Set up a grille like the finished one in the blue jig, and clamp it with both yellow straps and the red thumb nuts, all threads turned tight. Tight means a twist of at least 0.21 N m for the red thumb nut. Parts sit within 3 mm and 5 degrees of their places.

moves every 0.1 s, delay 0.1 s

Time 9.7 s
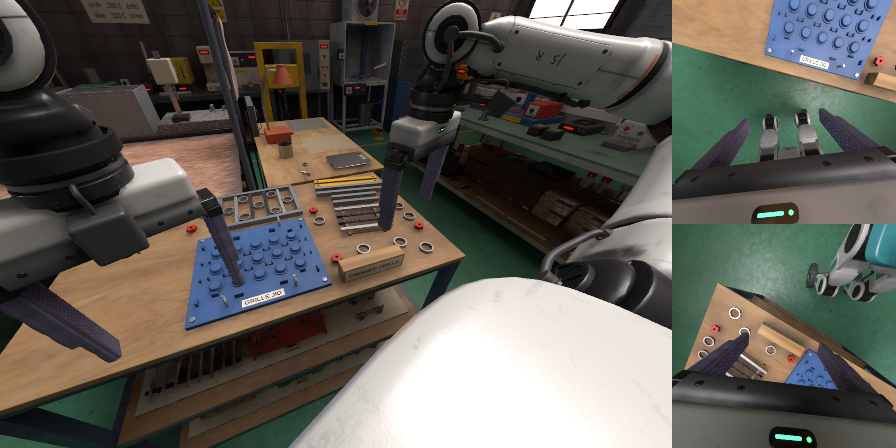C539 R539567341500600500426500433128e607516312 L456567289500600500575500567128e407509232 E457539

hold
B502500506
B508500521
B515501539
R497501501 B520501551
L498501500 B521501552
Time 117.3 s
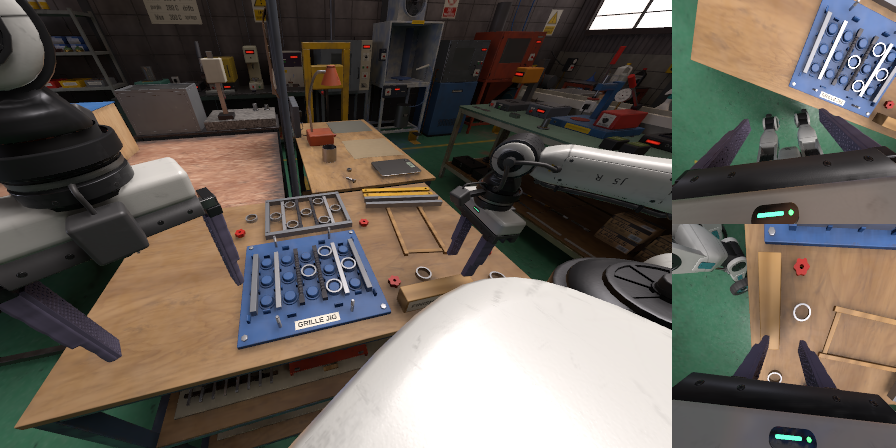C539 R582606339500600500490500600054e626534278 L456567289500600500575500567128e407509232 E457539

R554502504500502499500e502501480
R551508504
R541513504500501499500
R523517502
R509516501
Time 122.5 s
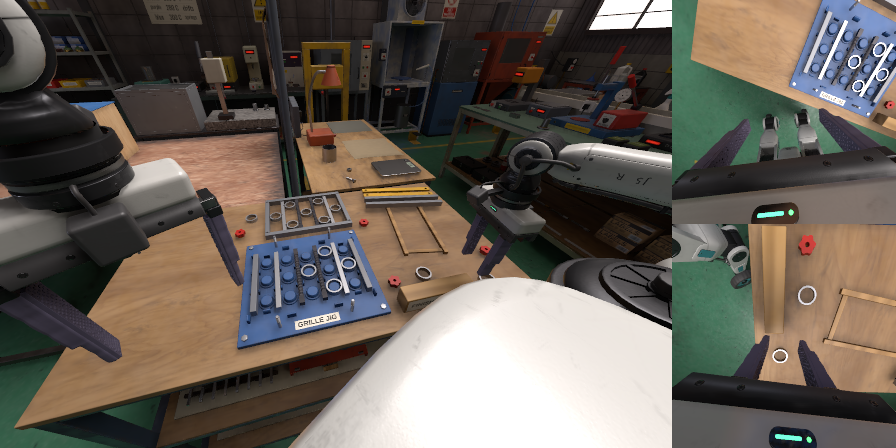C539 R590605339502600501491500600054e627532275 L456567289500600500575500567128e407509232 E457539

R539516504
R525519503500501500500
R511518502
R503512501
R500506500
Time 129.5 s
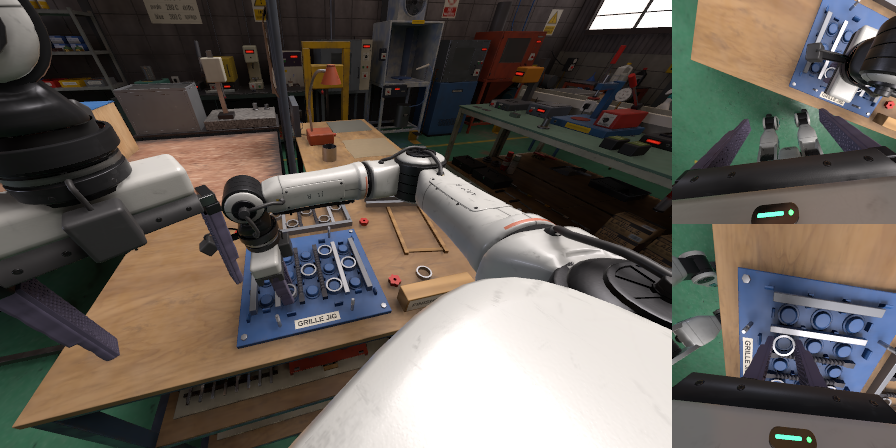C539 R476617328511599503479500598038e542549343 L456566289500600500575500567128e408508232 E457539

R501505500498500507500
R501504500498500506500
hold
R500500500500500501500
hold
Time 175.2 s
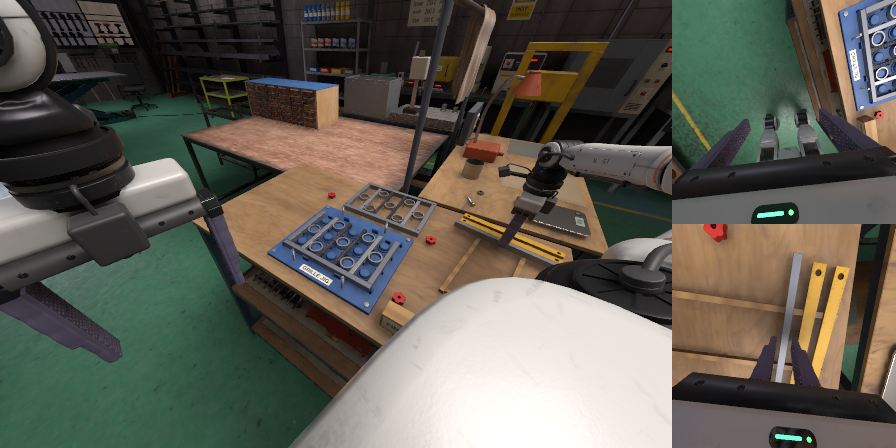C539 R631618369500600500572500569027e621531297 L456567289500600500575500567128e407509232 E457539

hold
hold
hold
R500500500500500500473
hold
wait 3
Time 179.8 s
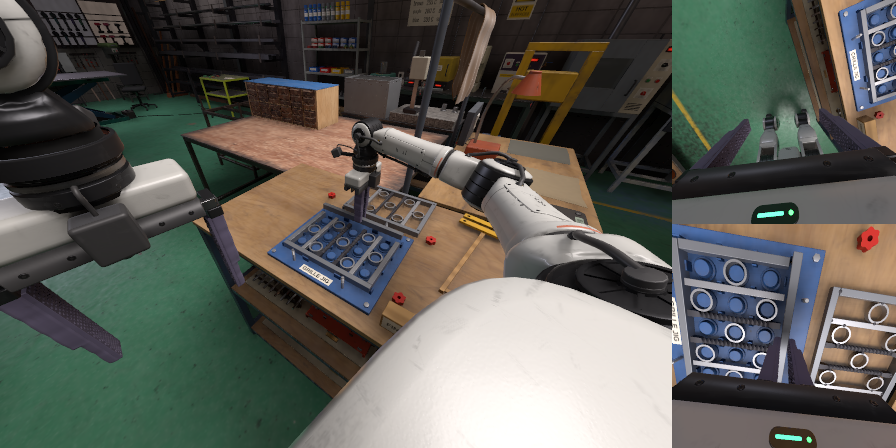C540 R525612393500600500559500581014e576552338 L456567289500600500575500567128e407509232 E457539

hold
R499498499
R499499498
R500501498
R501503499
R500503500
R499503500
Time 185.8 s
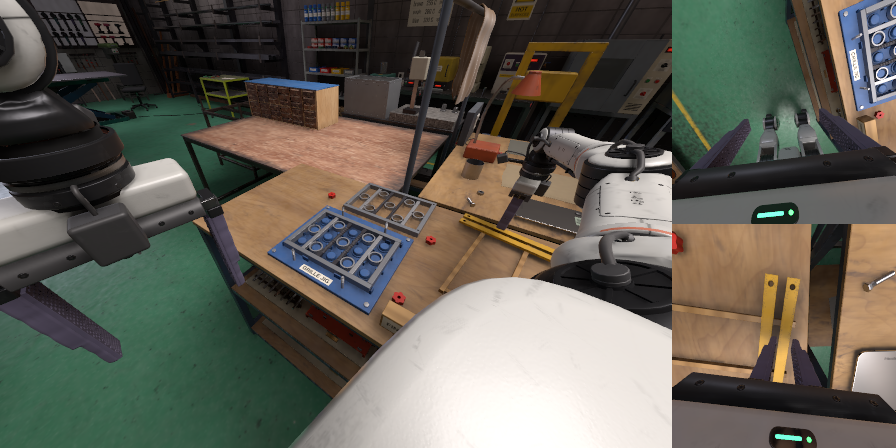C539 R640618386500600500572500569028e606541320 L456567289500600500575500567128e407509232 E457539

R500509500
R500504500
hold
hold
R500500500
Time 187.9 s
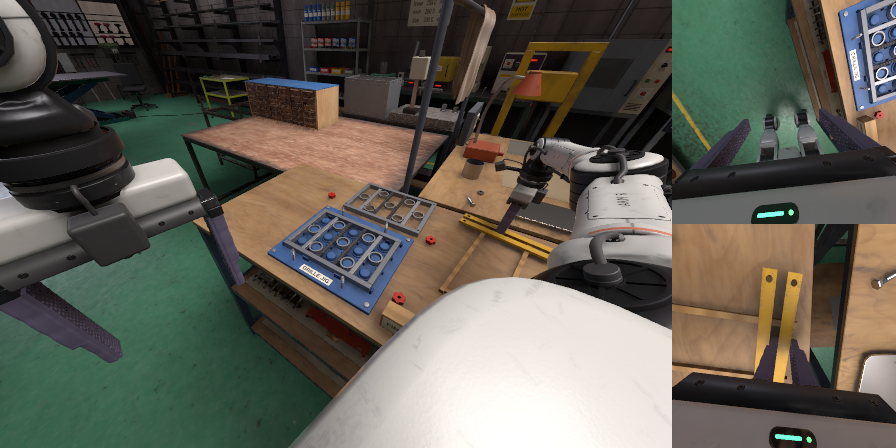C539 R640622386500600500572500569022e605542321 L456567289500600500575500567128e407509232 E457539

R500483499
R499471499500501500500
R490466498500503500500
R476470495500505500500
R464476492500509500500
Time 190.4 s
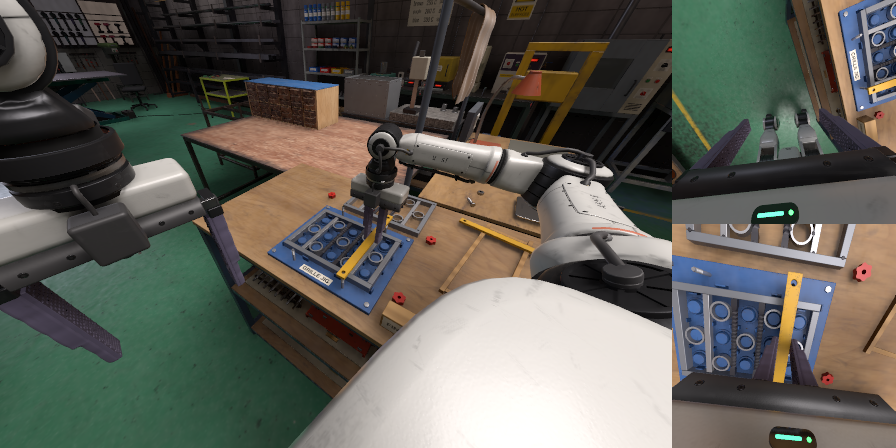C540 R530609365500600500581500442022e596547328 L456567289500600500575500567128e407509232 E457539

hold
hold
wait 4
R501502499
R501504499
R501505499
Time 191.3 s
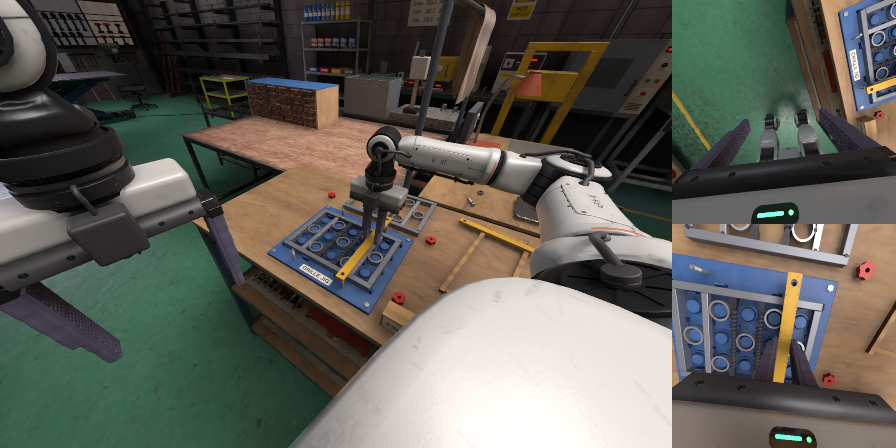C540 R530611365500600500581500442022e596547328 L456567289500600500575500567128e407509232 E457539

R500504500
R500504500
R500504500
R500504500
R500504500
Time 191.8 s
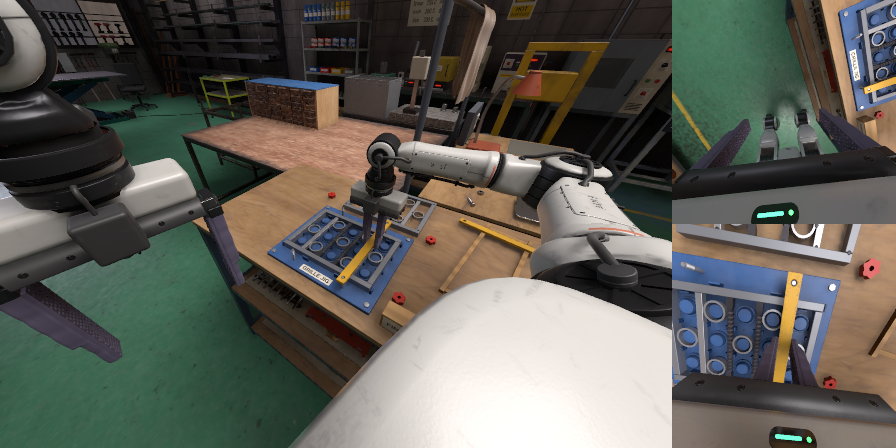C540 R530614365500600500581500442022e596547328 L456567289500600500575500567128e407509232 E457539

R500505499
R500505499
R500504499
R500503500
R500503500
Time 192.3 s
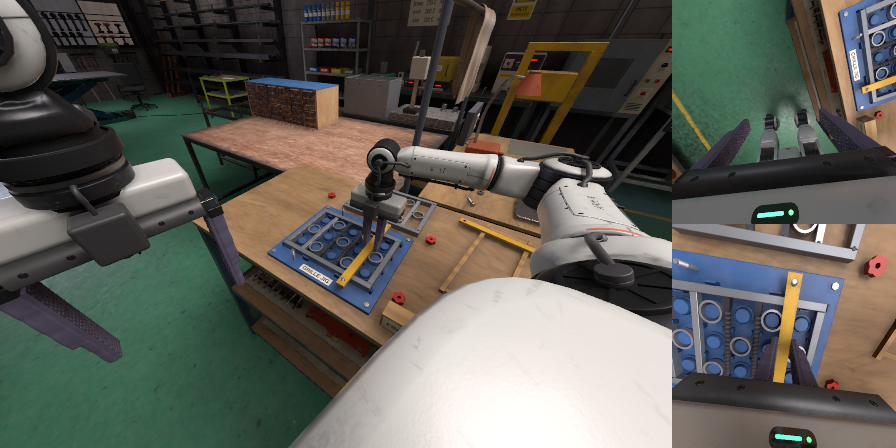C539 R530617365499600499581500442022e596548328 L456567289500600500575500567128e407509232 E457539

hold
R500503500
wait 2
R499501501
R499500501
hold
R499499498
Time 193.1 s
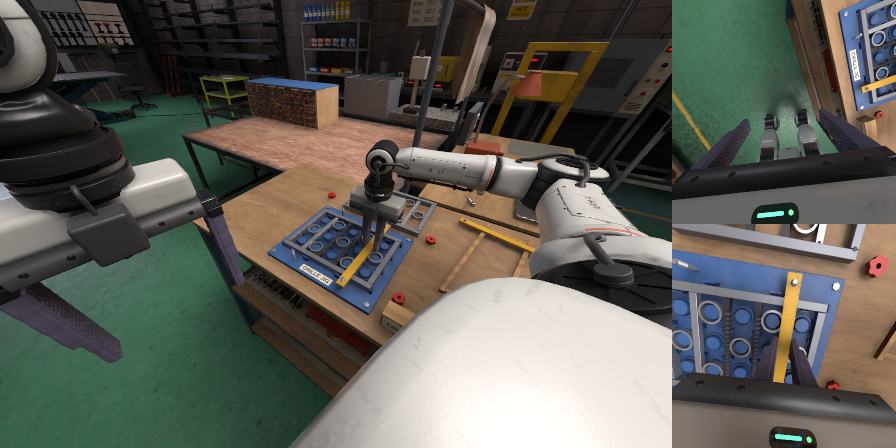C540 R530617365501600500581500442022e596548328 L456567289500600500575500567128e407509232 E457539

R500499497499500501500
R501499498
R502499499
R502499500
R501500501
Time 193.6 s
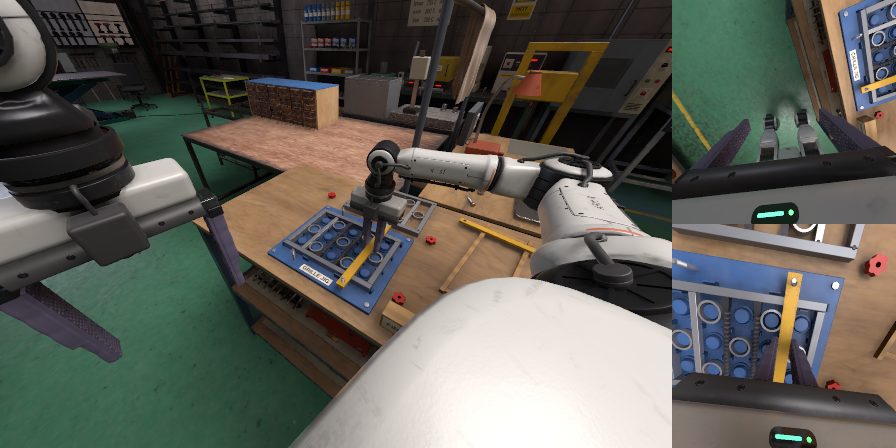C540 R530617365500600500581500441022e596548328 L456567289500600500575500567128e407509232 E457539

R501500502
R499500501
hold
R498500500
R499500499
hold
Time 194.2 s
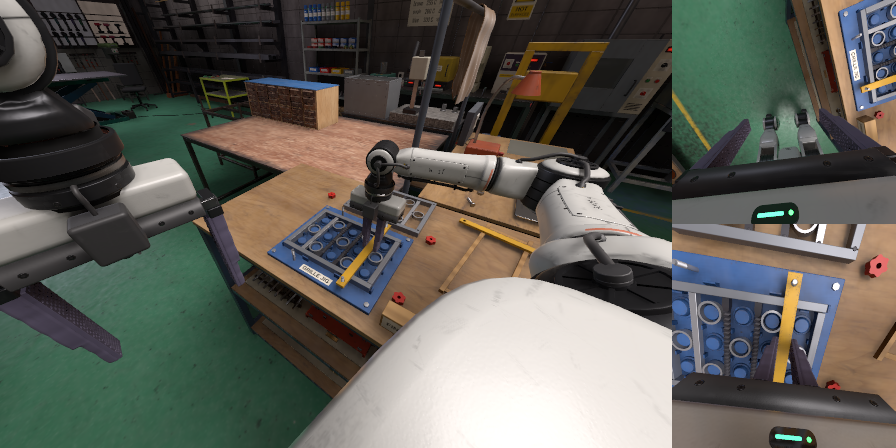C539 R530617365500600500581500441022e596548328 L456567289500600500575500567128e407509232 E457539

R500501498
R501501499
hold
hold
R500499500
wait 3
R500500500500500500510
R500500500500500500504
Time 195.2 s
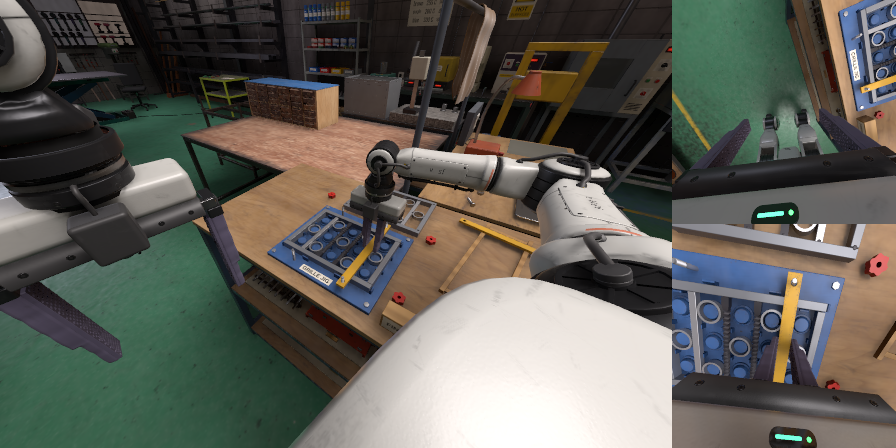C539 R530617365500600500581500441022e596548328 L456567289500600500575500567128e407509232 E457539

hold
hold
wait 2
R500498500
R500494500
R502487501
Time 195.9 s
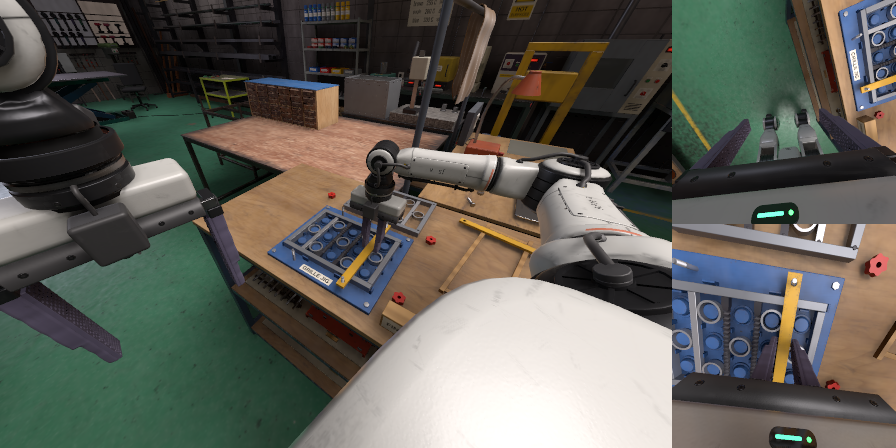C539 R530617365500600500581500441026e596548328 L456567289500600500575500567128e407509232 E457539

R508476502500499500500
R519472504500496500503
R536480507500491500500
R549490510500485500500
R555497510500479500500
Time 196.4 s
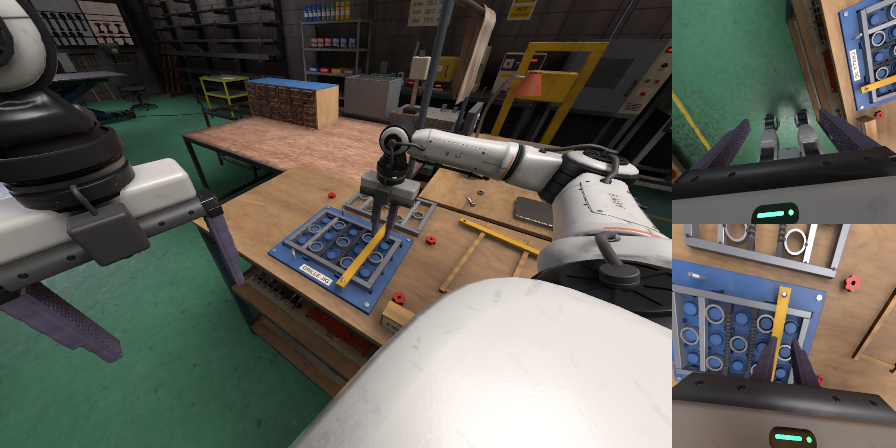C539 R539606367500600500585500447026e601543324 L456567289500600500575500567128e407509232 E457539

R555499511500475500500
R555500511500473500500
R555500511500473499500
R555500511500473499500
R555500511500473500500e509492486
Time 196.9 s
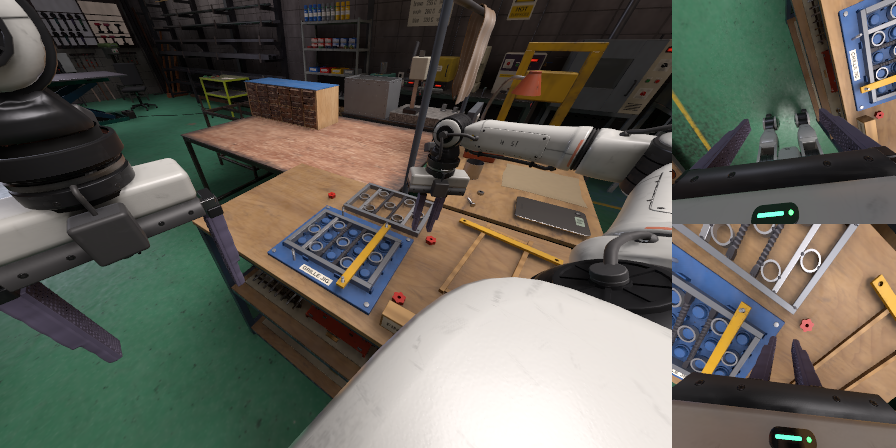C539 R569605372500600500599500489029e613532311 L456567289500600500575500567128e407509232 E457539

R555500511500473500500e508495487
R555500511500473500500e506498490
R555500511500473499500e503497494
R555500511501473499500e501498499
R555500511500474499500e499502502
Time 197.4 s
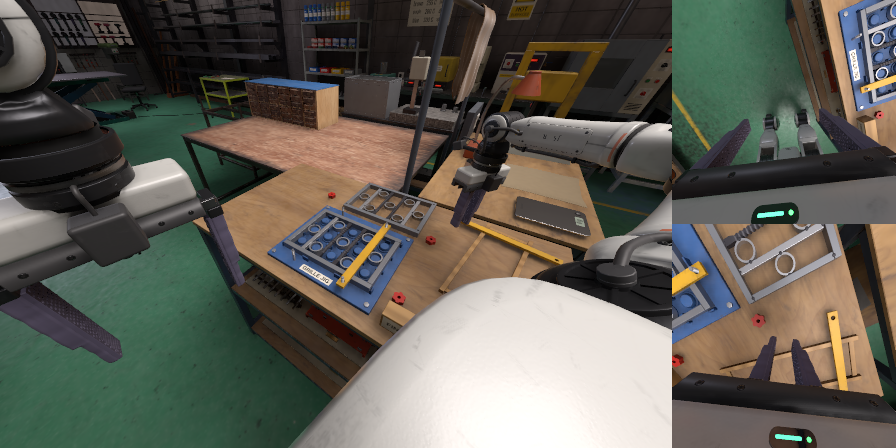C539 R599605377499600499592501538029e616529305 L456567289500600500575500567128e407509232 E457539

R554502511500477499500e497506506
R551506511500483500500e494508510
R544511509501490500500e494510513
R528516506501495499500
R512517503
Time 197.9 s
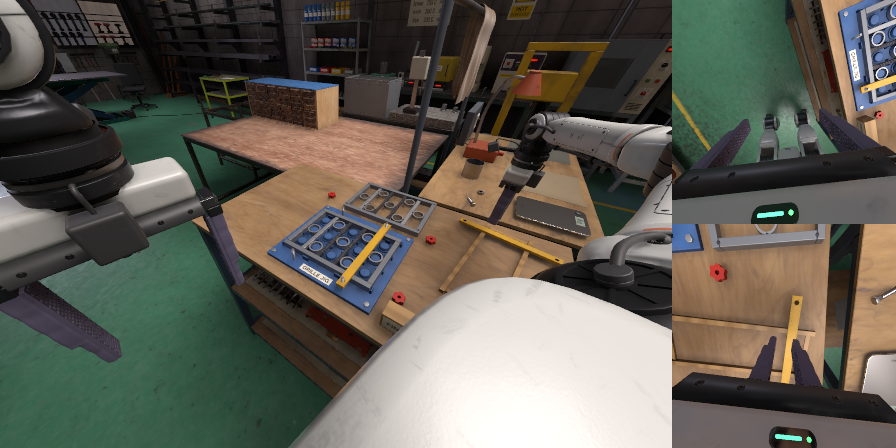C539 R627608382499600499573501568029e614532309 L456567289500600500575500567128e407509232 E457539

R503512501
R500505501
hold
hold
R500500500
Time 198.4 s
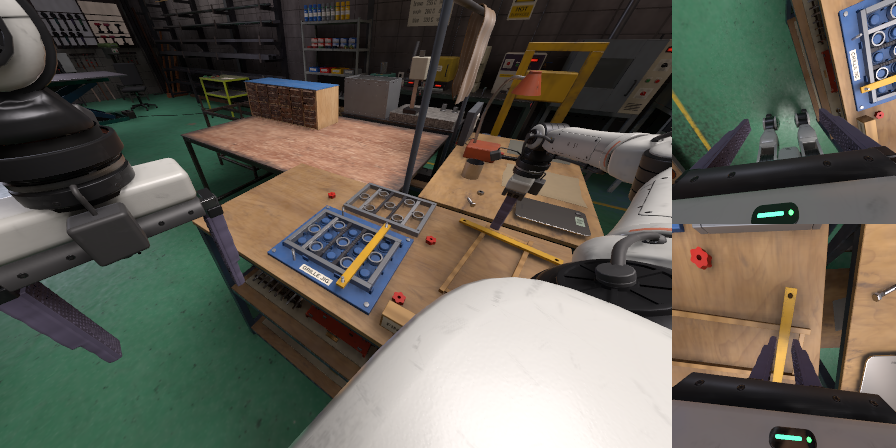C539 R630613383500600500572500569029e613534311 L456567289500600500575500567128e407509232 E457539

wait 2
R502502497
R505506495
R507512492
R507517492
R505518495
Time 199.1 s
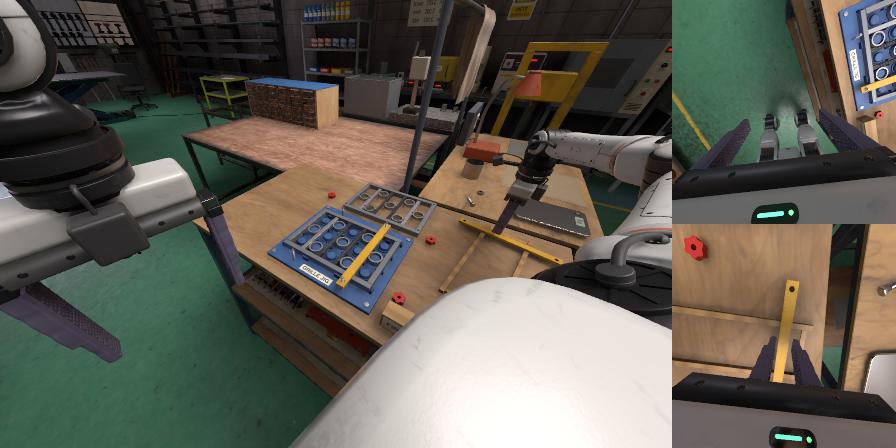C539 R633617380500600500572500569029e614533309 L456567289500600500575500567128e407509232 E457539

R502515498
R500509500
R499504500
hold
hold
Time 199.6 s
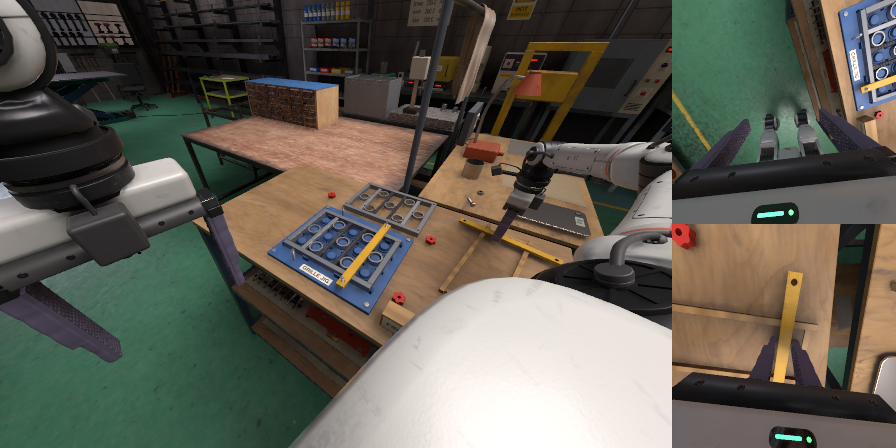C539 R633622379500600500572500569029e614534310 L456567289500600500575500567128e407509232 E457539

hold
R500500500500500500471
hold
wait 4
R500497500
R500492500
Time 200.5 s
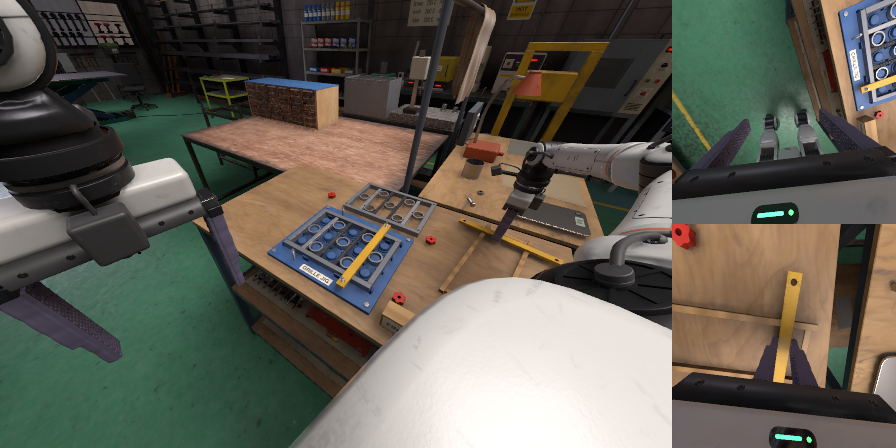C539 R633622379500600500572500569022e614534310 L456567289500600500575500567128e407509232 E457539

R500483500
R499472500
R489466500500502500500
R473467501500505500500
R457476502500508500500e503495495
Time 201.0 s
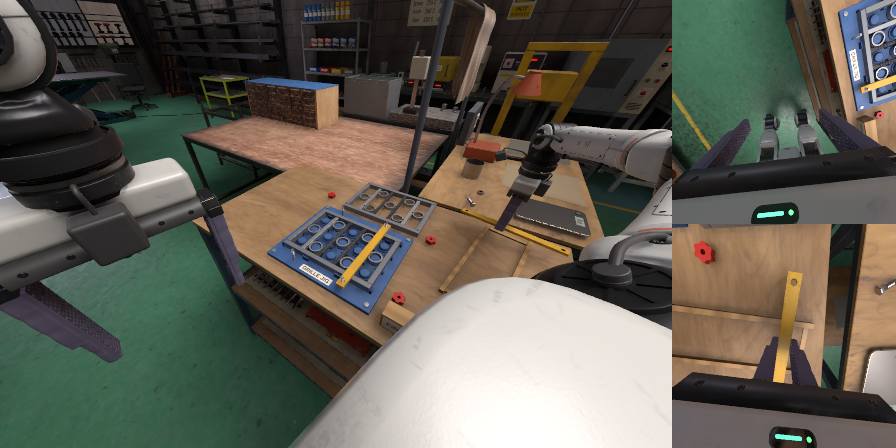C540 R630610380500600500574500567022e615531307 L456567289500600500575500567128e407509232 E457539

R448488502499511500500
R444496503500515501500
R443499503500518501500
R443499502500519500500
R443499502500520500500
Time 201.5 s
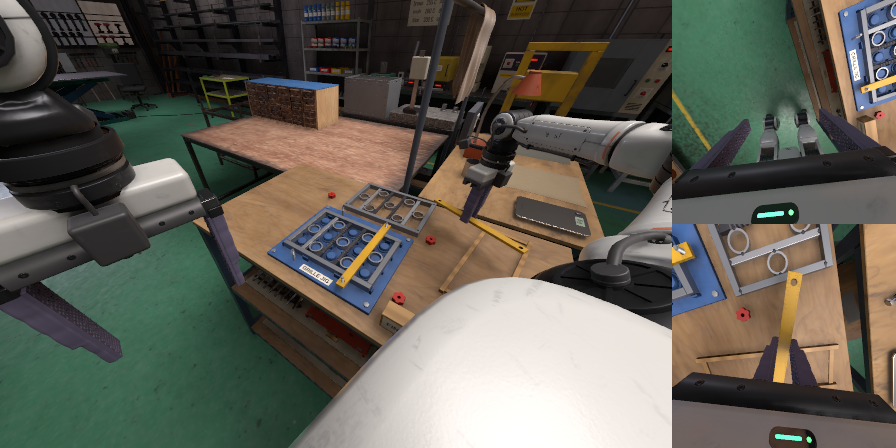C540 R601606382500600500589500546022e615530307 L456567289500600500575500567128e407509232 E457539

R443499503500520501500
R443499502499520501500
R443500502500520500500
R443499503500520500500
R443498503500520501500
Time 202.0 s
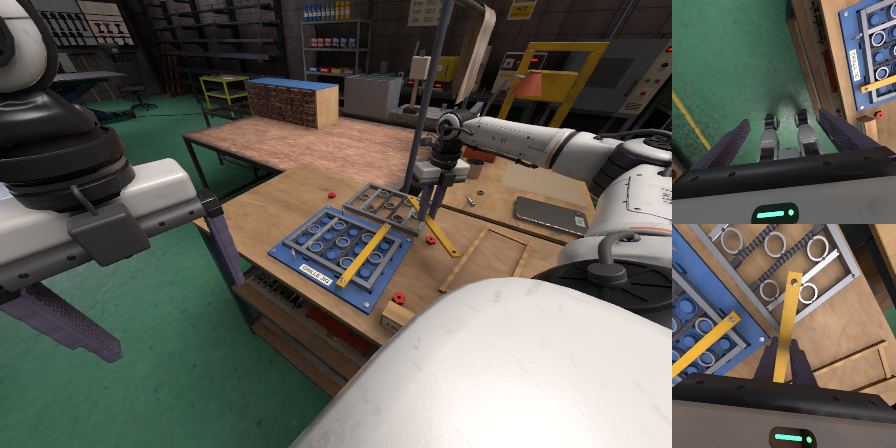C540 R570606384501600500600499510022e608537317 L456567289500600500575500567128e407509232 E457539

R443499502500520501500
R443499502500520500500
R443499503500519500500e464516524
R443498503500519501500e462512522
R444498503500520501500
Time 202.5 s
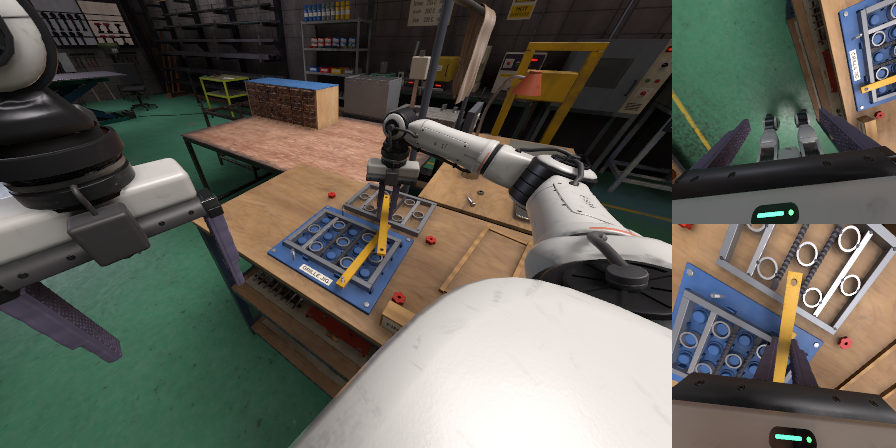C540 R539606386500600500596500473022e592548330 L456567289500600500575500567128e407509232 E457539

R444499502500519500500
R443499502500517500500
R444500502500513500500
R445501502500509501500
R454503502500506501500
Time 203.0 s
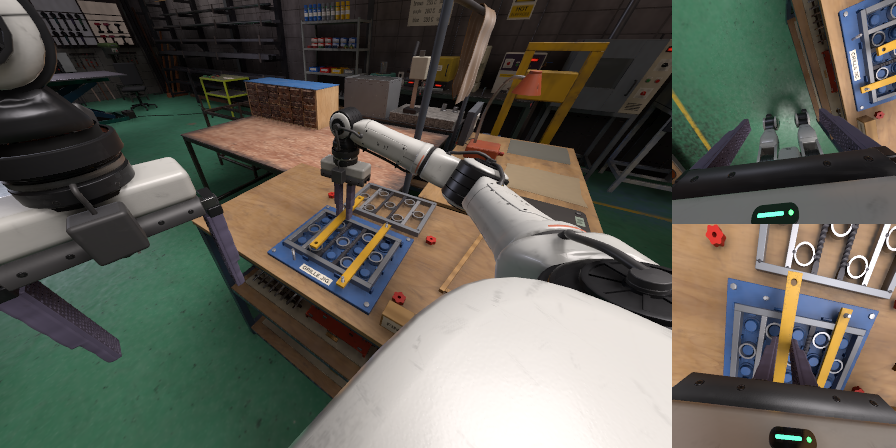C540 R506606388500600499582500443022e562553341 L456567289500600500575500567128e407509232 E457539

R469508501
R485509501
R495506500
R499502500
hold
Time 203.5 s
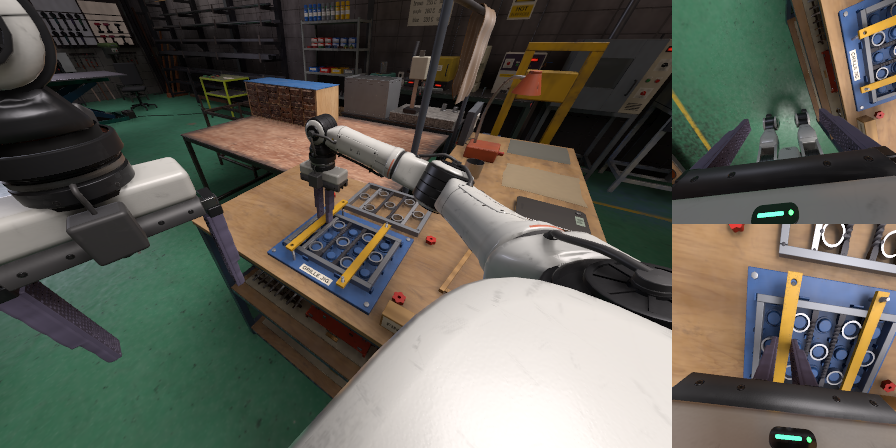C540 R497610389500600500581500441022e554555342 L456567289500600500575500567128e407509232 E457539

hold
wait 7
R501500499
R501502499
R500504499
R500504500
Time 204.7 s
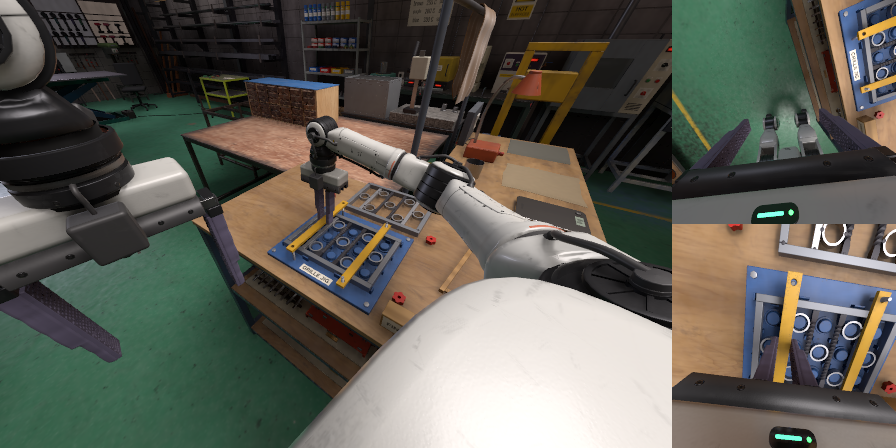C540 R497611389500600500581500441022e555555342 L456567289500600500575500567128e407509232 E457539

R500504500
R500504499
R500505499
R500504500
R500504500500500500500
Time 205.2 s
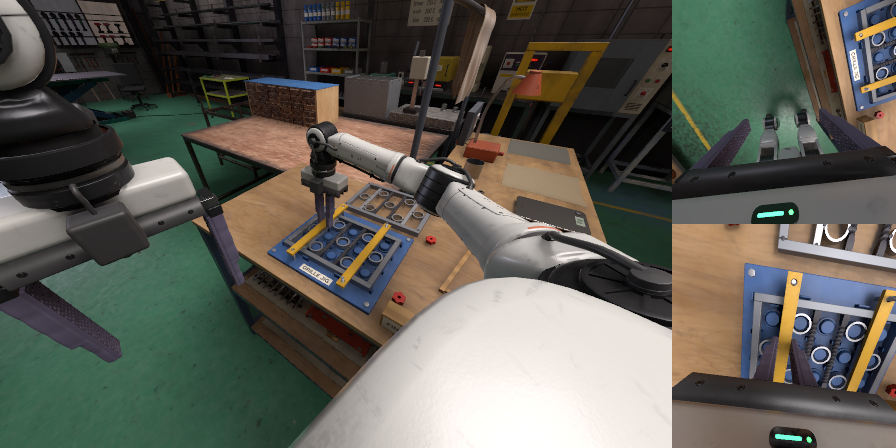C540 R497614389500600500581500441022e555556342 L456567289500600500575500567128e407509232 E457539

R500504500
R500505500
R500504500
R500502499
R500501499
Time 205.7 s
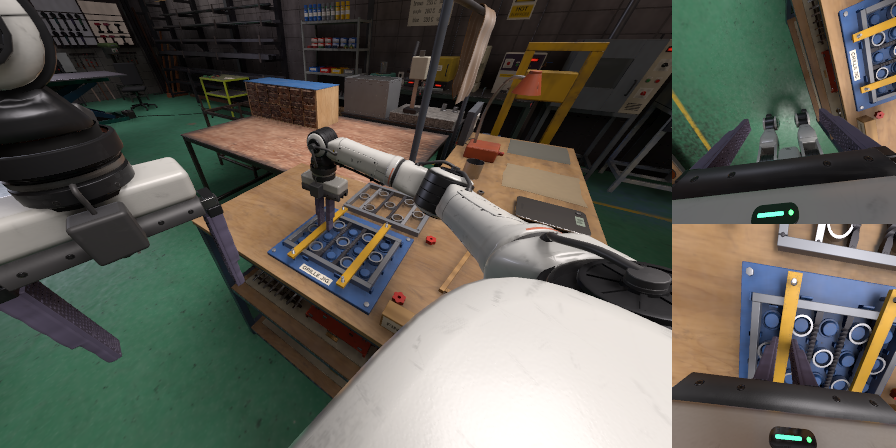C540 R497617389500600500581500441022e555557341 L456567289500600500575500567128e407509232 E457539

R500500500
hold
hold
R500501500500500500510
R500501500500500500504
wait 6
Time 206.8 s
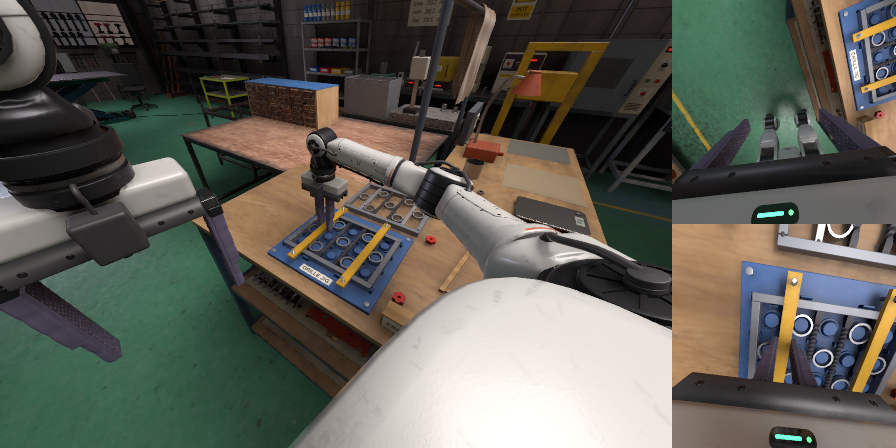C539 R497617389500600500581500441026e555558341 L456567289500600500575500567128e407509232 E457539

R500498500
R500492500
R502484500
R506475499500498500500
R518473497500492500520
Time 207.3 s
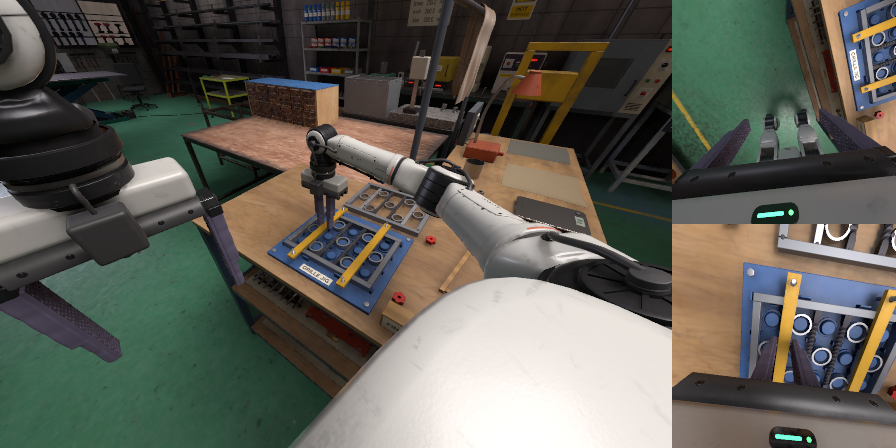C539 R497614389500600500581500441026e555556342 L456567289500600500575500567128e407509232 E457539

R534480496500481500500
R547489494499471500500
R552496493499462500500
R552499493499457500500
R551501493499455500500
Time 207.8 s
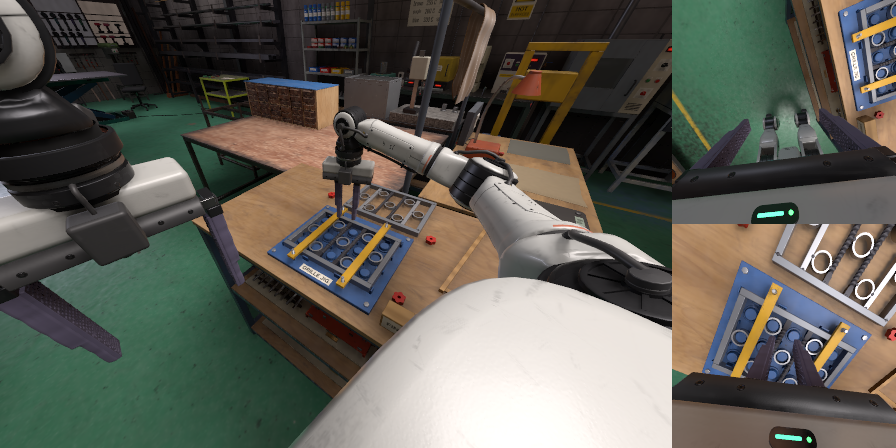C539 R516605386500600500598500479044e574552339 L456567289500600500575500567128e407509232 E457539

R551501493500454500500
R552500493500454500500
R552499493499455500500
R551500493499455500500
R551500493500455499500
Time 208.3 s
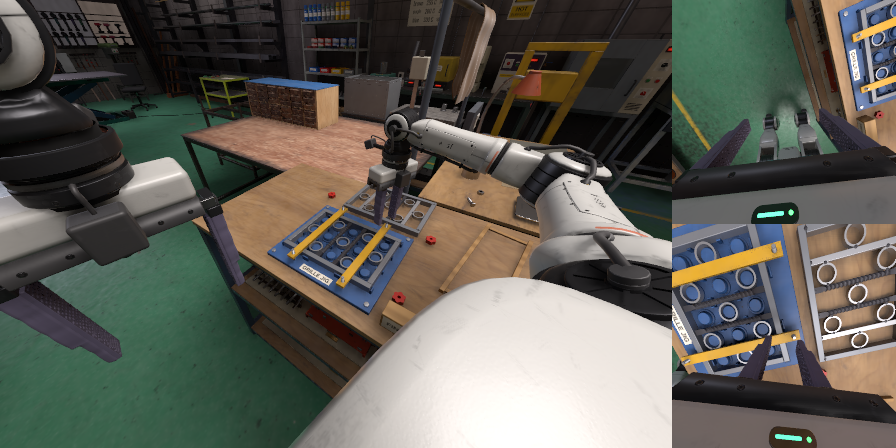C539 R545605381500600500580500560046e597545328 L456567289500600500575500567128e407509232 E457539

R552500493500455499500
R551502494500461500500
R549505494500471500500
R540510495500482500500
R524514496499492500500
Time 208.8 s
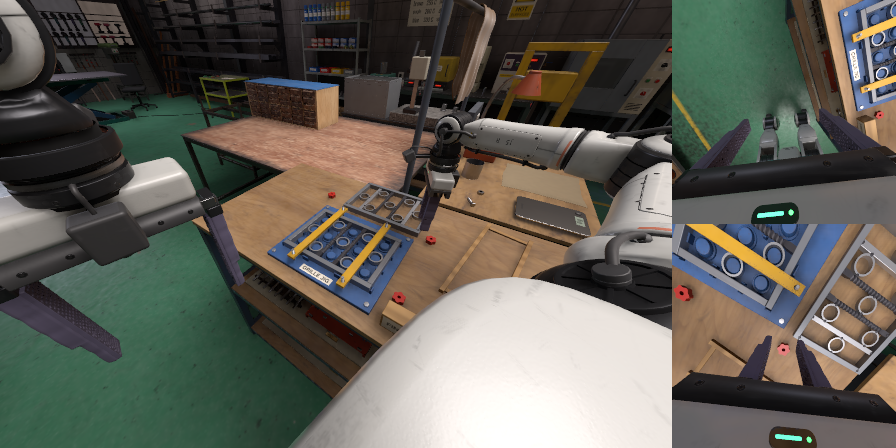C539 R572606377500600500520500598046e611533313 L456567289500600500575500567128e407509232 E457539

R511514499
R503509500
R500504500
hold
hold
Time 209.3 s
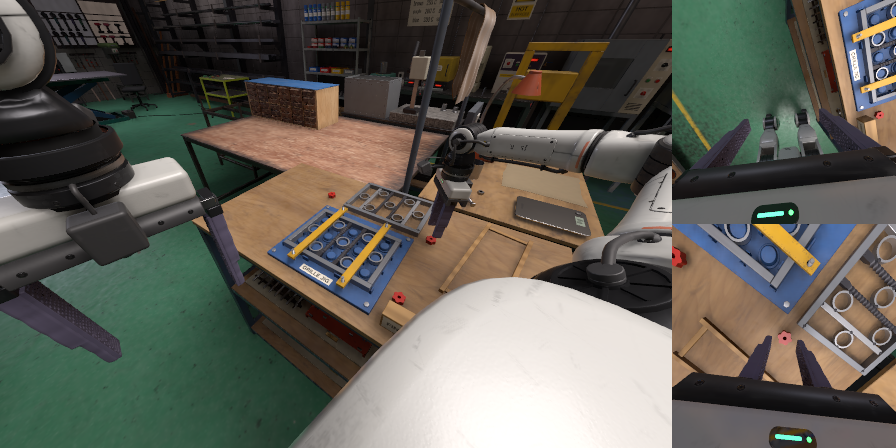C539 R579611376500600500513500599046e613531310 L456567289500600500575500567128e407509232 E457539

R500500500
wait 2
R500503500500498500500
R500506501500495500500
R501509501500491500500
R501511501500487500500
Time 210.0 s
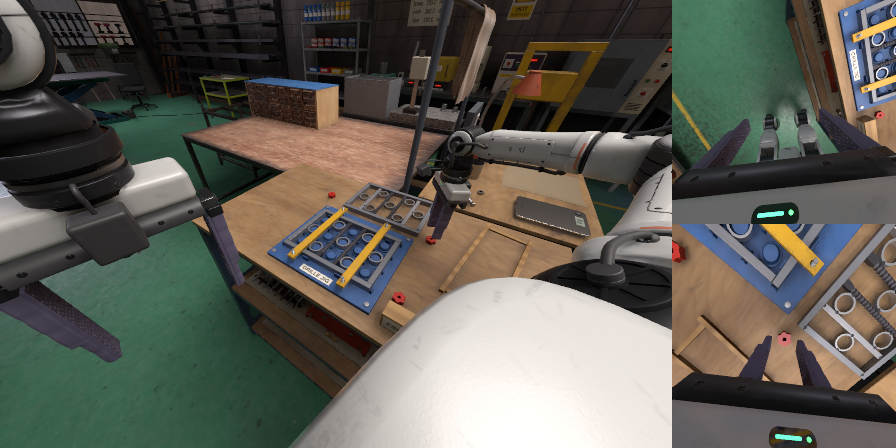C539 R579613376500600500507500600046e613532311 L456567289500600500575500567128e407509232 E457539

R500514500501484500500
R500516500501484500500
R501515500500490500500
R500513500
R500509500
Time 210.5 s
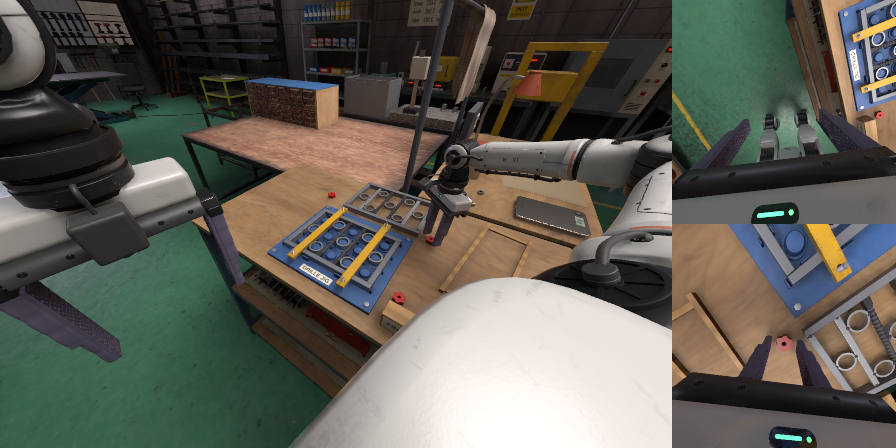C539 R579621376500600500484500599046e612532312 L456567289500600500575500567128e407509232 E457539

R500504500
hold
R499500500500500500460
R500500500500500500460
R500500500500500500460
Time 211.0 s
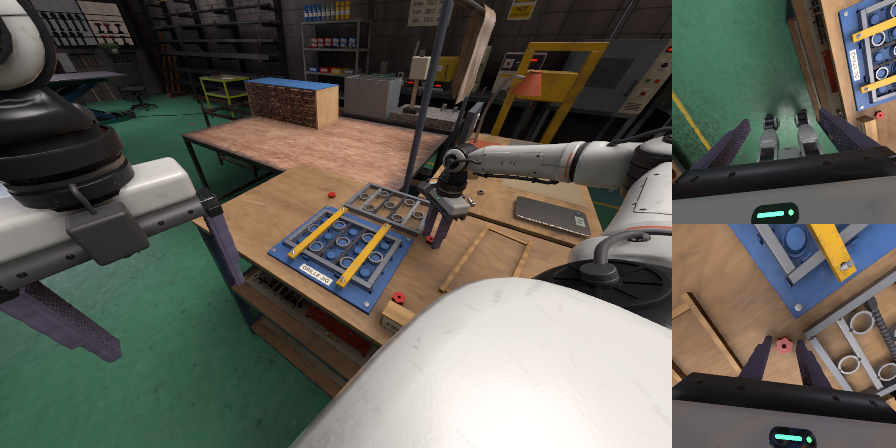C539 R579623376500600500484500599045e612533312 L456567289500600500575500567128e407509232 E457539

R500500500500500500465
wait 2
R500499500
R500495500
R500489500
R500480500
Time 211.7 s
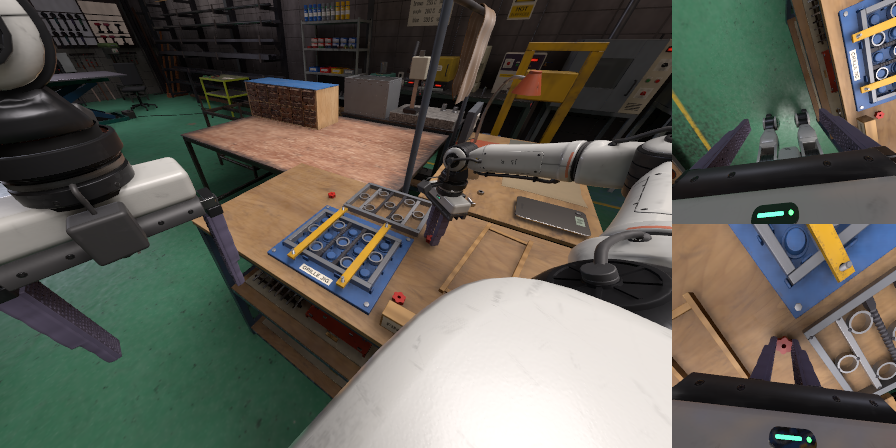C539 R579620376500600500484500599027e612532312 L456567289500600500575500567128e407509232 E457539

R498471499500498500500
R488463498500493500500
R475463495500486500500
R461475493500476499500
R451489491500467499500
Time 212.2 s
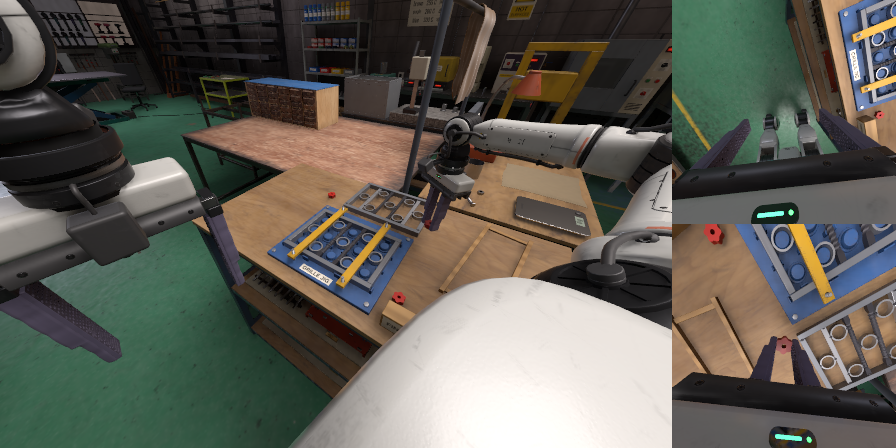C539 R571605375500600501469499595027e613531311 L456567289500600500575500567128e407509233 E457539

R446498490499462500500
R446500490499460500500
R446500490500459500500
R445500489500458501500e472519525
R445500489500459501500e468516524
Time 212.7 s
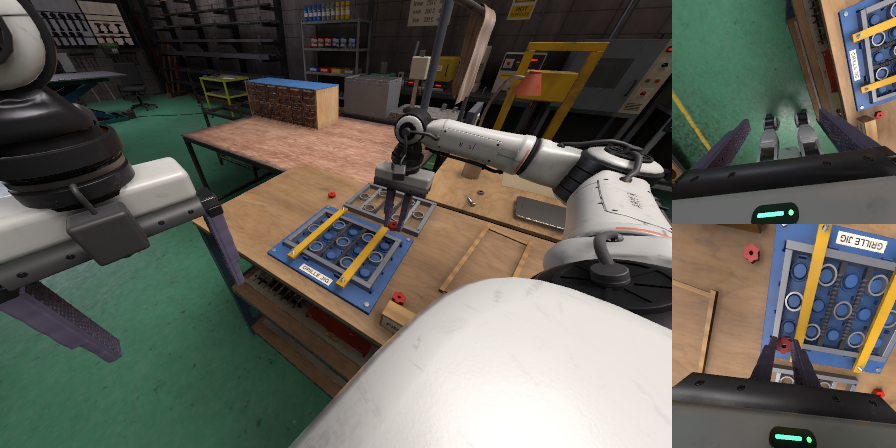C539 R542603370500600500413500550027e603542323 L456567289500600500575500567128e407509232 E457539

R446500490500459501500
R446501490500459500500
R446500490500458500500
R446500490500458500500
R446500490500459501500
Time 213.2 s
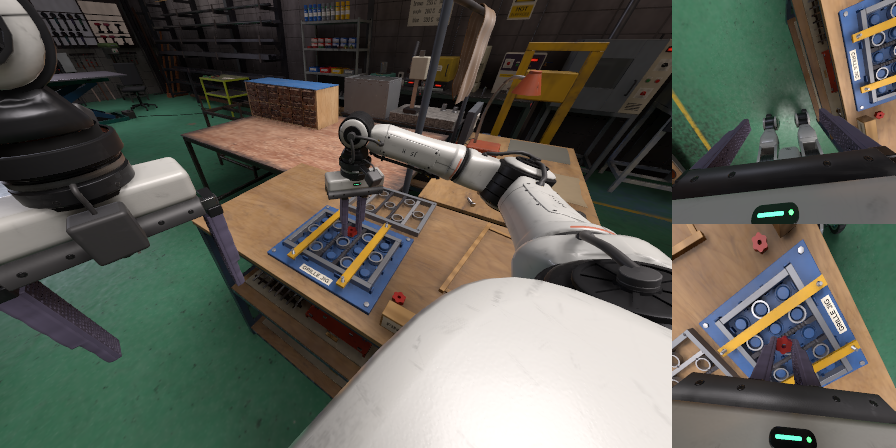C539 R513603365500600500404500473027e583551336 L456567289500600500575500567128e407509232 E457539

R445500489500461501500
R446500489501464500500e453500509
R447501490501472500500e453493507
R451503491501481501500
R465508493500490501500
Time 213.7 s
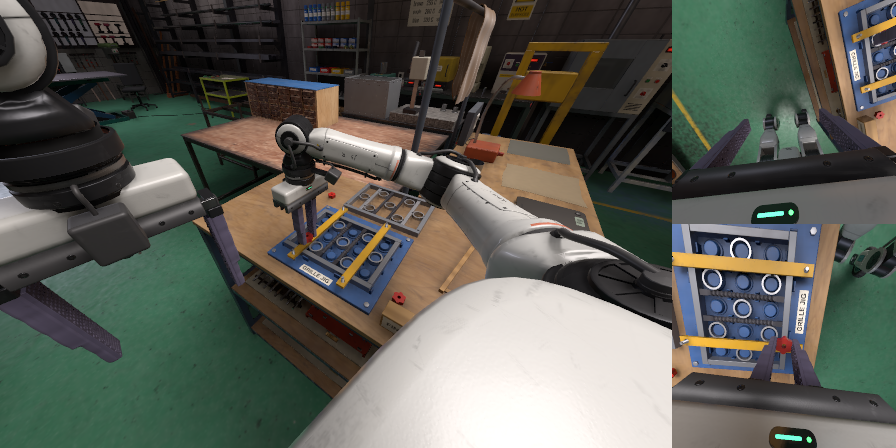C539 R483604360501600500439500421027e557552342 L456567289500600500575500567128e407509233 E457539

R480512496
R492510499
R498505500
hold
hold
